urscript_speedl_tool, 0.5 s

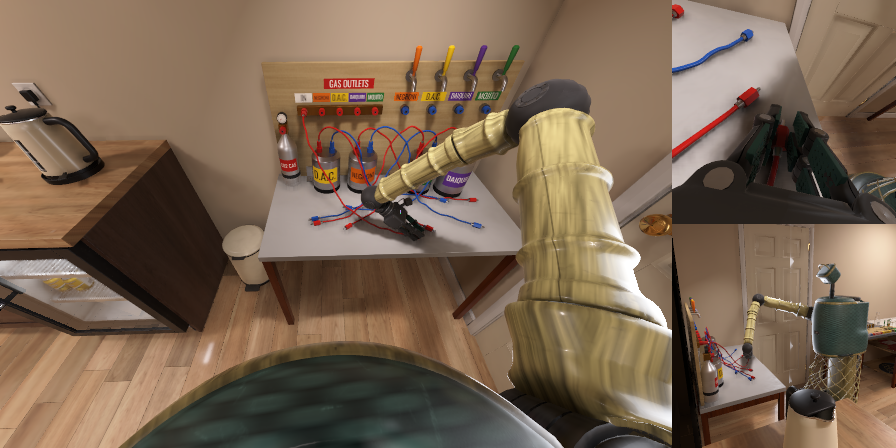R 313 655 580, 78 58 -22, -28 1 -96, 19. Base. Camera 687, 0 72 69, 100 0 0

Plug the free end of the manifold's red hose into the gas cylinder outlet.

speedl(in_tool([0.074, -0.001, -0.123, 0.24, -0.06, -0.11]), a=5)
rq_move(255)
set_base([0.000, 0.000, 0.000])
